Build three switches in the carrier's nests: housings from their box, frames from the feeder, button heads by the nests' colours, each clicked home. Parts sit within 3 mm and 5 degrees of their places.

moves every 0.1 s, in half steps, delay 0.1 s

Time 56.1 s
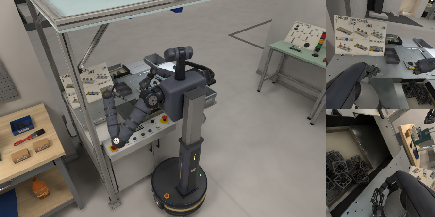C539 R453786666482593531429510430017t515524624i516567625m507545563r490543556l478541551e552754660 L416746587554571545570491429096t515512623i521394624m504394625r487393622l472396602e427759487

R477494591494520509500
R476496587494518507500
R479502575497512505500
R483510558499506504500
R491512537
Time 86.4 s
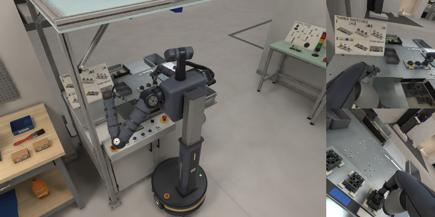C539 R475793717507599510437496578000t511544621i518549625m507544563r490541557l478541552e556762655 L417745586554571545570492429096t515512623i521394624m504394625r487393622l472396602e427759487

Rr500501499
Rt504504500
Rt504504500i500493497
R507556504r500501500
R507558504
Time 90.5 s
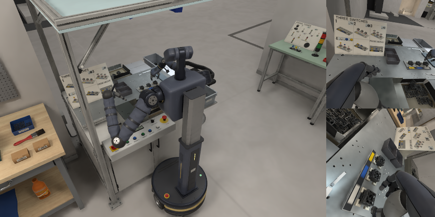C539 R476786716492594533410507457027t515518624i515576625m506543574r490540566l478539559e561749665 L416746587554571545570491429096t515512623i521394624m504394625r487393622l472396602e427759487

R502502499503480497500
R502502500502488499500
R500500500
hold
hold
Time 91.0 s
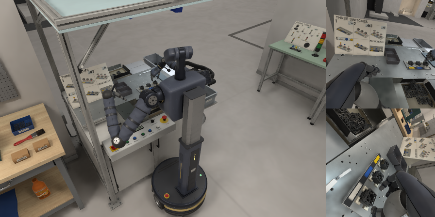C539 R476787716488593534417509445027t515518624i515576625m506543574r490540566l478539559e559747666 L416746587554571545570491429096t515512623i521394624m504394625r487393622l472396602e427759487

R500520500
R500536500
R502538500499502498500
R501526502
R502514500500500500500
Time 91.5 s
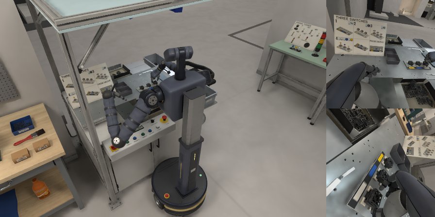C539 R476793716490594533416510446027t515518624i515576625m506543574r490540566l478539559e558749665 L416746587554571545570491429096t515512623i521394624m504394625r487393622l472396602e427759487

hold
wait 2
Rt500504500i500496500
Rt500505500i500495500
Rt500505500i500495500
Rt500505500i500495500
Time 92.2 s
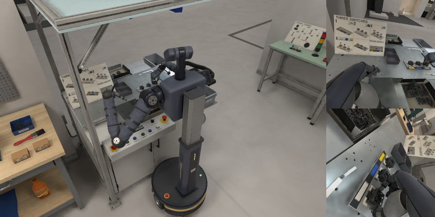C539 R477794716489594533416510446023t515521624i515573626m506543574r490540566l478539559e558750664 L416746587554571545570491429096t515512623i521394624m504394625r487393622l472396602e427759487

Rt500504500i500495500
Rt500504500i500494500
Rt500505499i500494499m500500499r500500499
Rt501512497i502488497m500500497r500500497l501500498
Rt501518495i502483495
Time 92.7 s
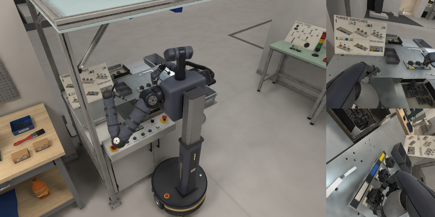C539 R477794716489594533416510446018t515524625i515569626m506543574r490540566l478539559e558750664 L416746587554571545570491429096t515512623i521394624m504394625r487393622l472396602e427759487

Rm500500497r500500497l501501497
Rt501519495i502482495m500500497r500500497l501500497
Rm500500497
Rm500500497r500500497l500500498
hold
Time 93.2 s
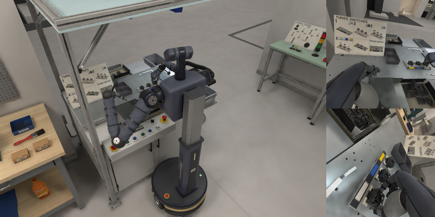C539 R477794716489594533416510446016t515525624i515568626m506544569r491540561l479539555e558750664 L416746587554571545570491429096t515512623i521394624m504394625r487393622l472396602e427759487

R500486500499498504500m500500497r500500497l500500498
R501468502496498507500
R503462503494496509500m500500497r499501498l500501498
R505470503493496511500
R503482503496496507500
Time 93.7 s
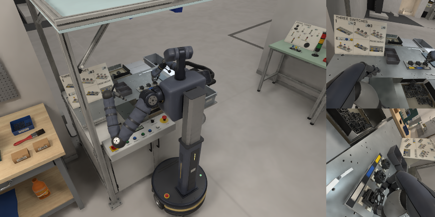C539 R477789716485594530417504444016t515525624i515568626m506544565r491540558l479540553e559748665 L416746587554571545570491429096t515512623i521394624m504394625r487393622l472396602e427759487

Rm500501498r500501499l500501499
hold
hold
R500516498t502518495m500501500r500501499l500501499
R500532498
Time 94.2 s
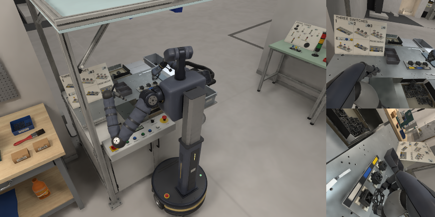C539 R477787717481594528418501443017t515525624i515568626m506545563r490542557l478541552e559748665 L416746587554571545570491429096t515512623i521394624m504394625r487393622l472396602e427759487

R500532498
R500522500500498498500
R500518500
R500514500500500500500
R500512498
